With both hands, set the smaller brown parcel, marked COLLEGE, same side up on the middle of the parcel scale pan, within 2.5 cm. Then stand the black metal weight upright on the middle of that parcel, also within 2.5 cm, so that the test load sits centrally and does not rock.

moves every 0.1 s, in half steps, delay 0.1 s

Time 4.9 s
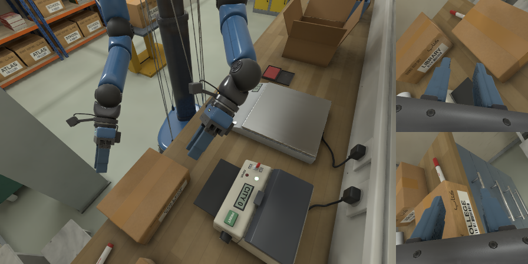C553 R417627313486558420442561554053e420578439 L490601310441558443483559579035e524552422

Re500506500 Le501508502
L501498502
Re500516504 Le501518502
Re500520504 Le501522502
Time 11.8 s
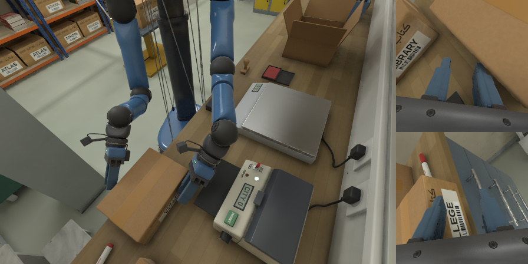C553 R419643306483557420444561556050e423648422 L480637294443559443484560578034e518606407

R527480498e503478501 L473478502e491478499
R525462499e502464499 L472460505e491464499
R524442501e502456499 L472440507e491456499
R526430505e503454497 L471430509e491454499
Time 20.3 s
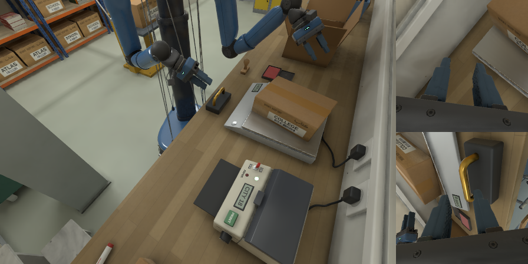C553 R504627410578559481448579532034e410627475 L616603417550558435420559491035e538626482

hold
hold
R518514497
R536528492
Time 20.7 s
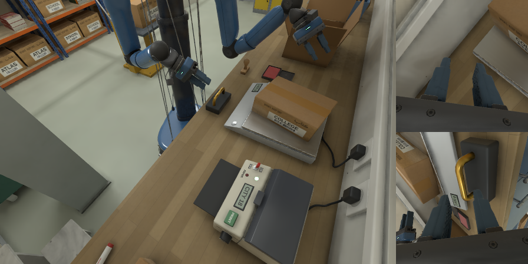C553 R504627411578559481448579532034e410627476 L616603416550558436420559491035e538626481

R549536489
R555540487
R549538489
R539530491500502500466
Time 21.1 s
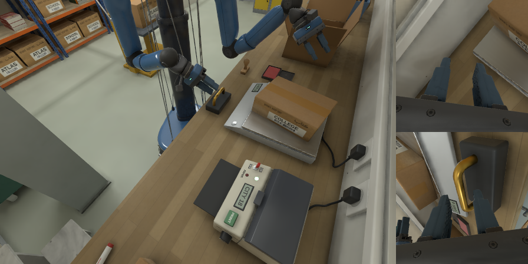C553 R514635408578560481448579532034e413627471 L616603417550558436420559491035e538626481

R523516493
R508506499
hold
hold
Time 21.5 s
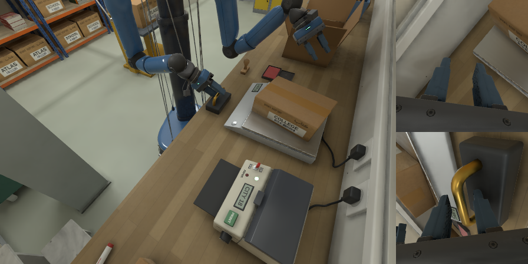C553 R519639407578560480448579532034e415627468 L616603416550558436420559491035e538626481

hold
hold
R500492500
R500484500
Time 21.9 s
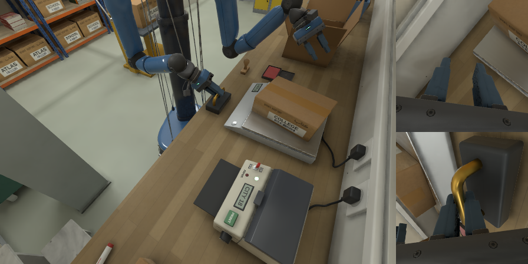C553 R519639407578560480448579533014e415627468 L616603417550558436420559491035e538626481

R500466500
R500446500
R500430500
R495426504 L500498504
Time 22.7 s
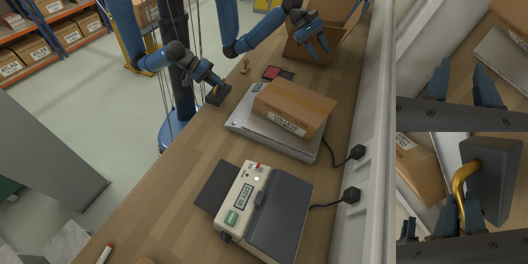C553 R519627407577561481447578533014e419628465 L617603416550558436420559491035e538626481

hold
hold
R507466497
R520440492
R533414487499502496500
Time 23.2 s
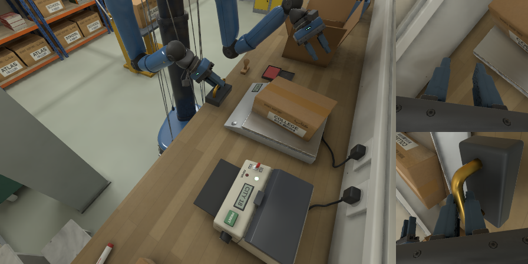C553 R520625407577561481447578533014e421628464 L617603416550558436420559491035e538626481

R543404483
R551398478499504496500
R559404475499506496500
R568414471499506496500
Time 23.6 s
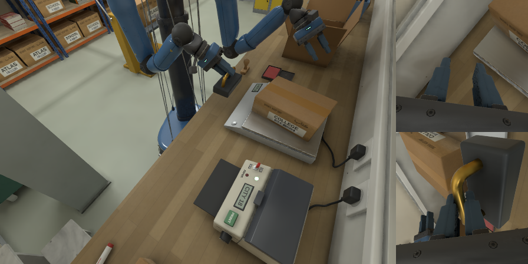C553 R529608402577561479448578534014e437625452 L617603416550558436420559491035e538626481

R575426466499506496500
R582440463499508496500
R588454461499510498500
R592468459499510498500
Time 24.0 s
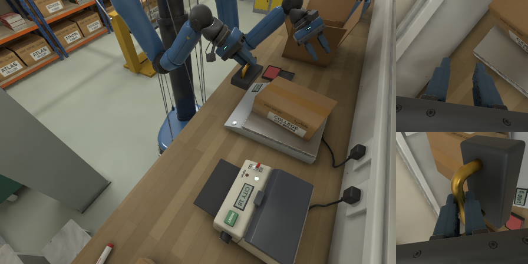C553 R547594394576560475450579536014e455616441 L617603416550558436420559491035e538626481

R592478459499510496500
R592488459499510496500
R591492458499508498500
R584504462499506498500
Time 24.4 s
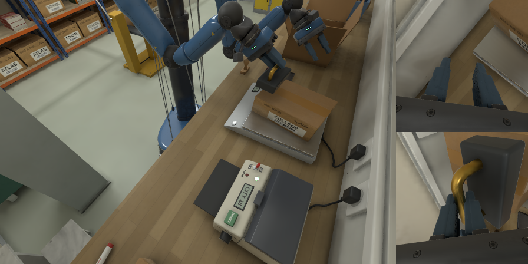C553 R568593384574560470453578540014e469605435 L617603416550558436420559491035e538626481

R573514467497506497500
R551526478
R529526486
R509524496
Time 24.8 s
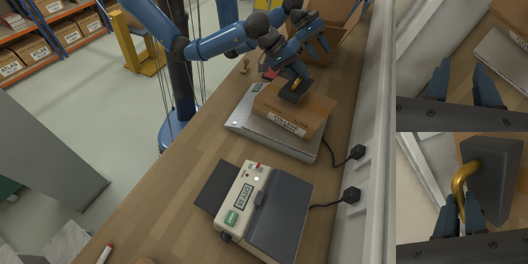C553 R585599376573560467454578542014e478596432 L617604416550558436420559491035e538626481

R499516503
R493506505
R493498505
hold
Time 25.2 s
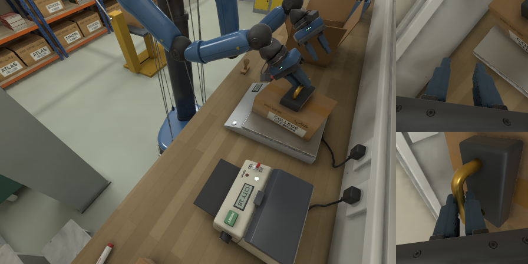C553 R587606376573559466455579542014e478597433 L617603416550558436420559491035e538626481

R494498502
hold
hold
R498506501500500500520
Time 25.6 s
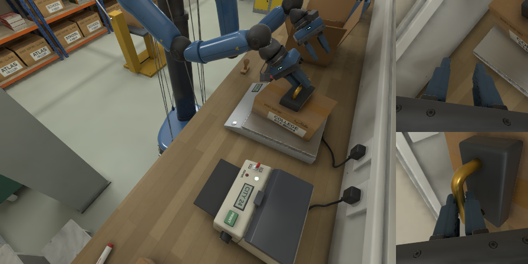C553 R587606376573559466455579541014e478597433 L617603416550558436420559491035e538626482

hold
hold
hold
hold
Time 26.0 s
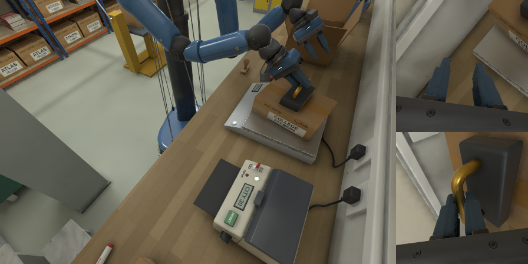C553 R587606376573559466455579541014e478597433 L616603417550558436420559491035e538626482

hold
hold
hold
R490492506
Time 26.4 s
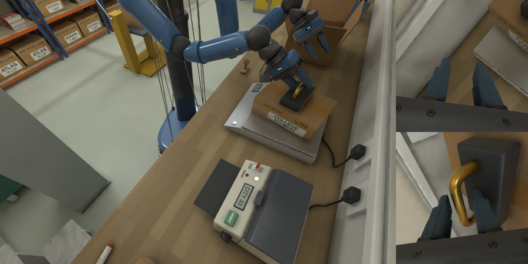C553 R587606376573559466455579541034e478597433 L617603416550558436420559491035e538626481

R473478513
R452462521500500500532
R436448528
R429436532
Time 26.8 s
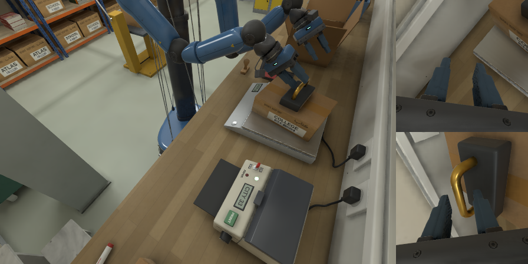C553 R581602378573559466455579541034e475600434 L617603416550558436420559491035e538626481

R429432532
R438440529
R454456520
R474474510
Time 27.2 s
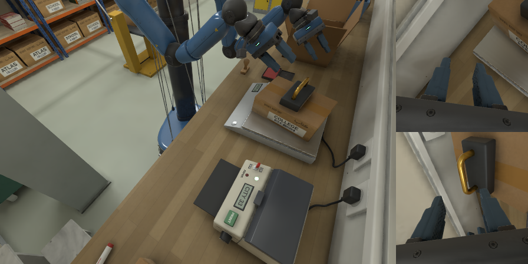C553 R566588385574559466456580541059e470605436 L616603417550558436420559491035e538626481

R491488504
R498496501
hold
hold
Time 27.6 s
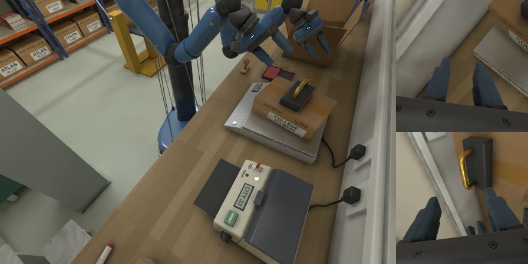C553 R563585387573559466455579541066e470605436 L617603416550558436420559491035e538626481

hold
hold
hold
hold
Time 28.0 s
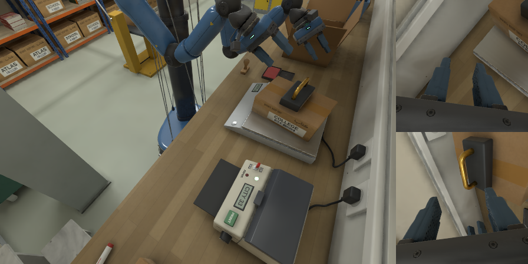C553 R563585387573559466455579541066e470605436 L617603416550558436420559491035e538626481

hold
hold
hold
hold
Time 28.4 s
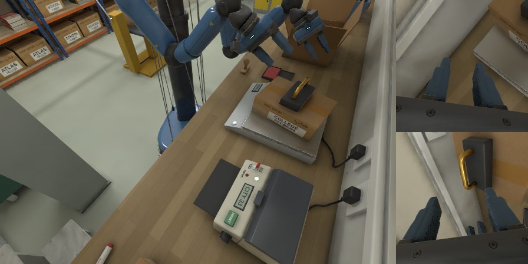C553 R563585387573559466455579541066e470605436 L617603416550558436420559491035e538626481

done
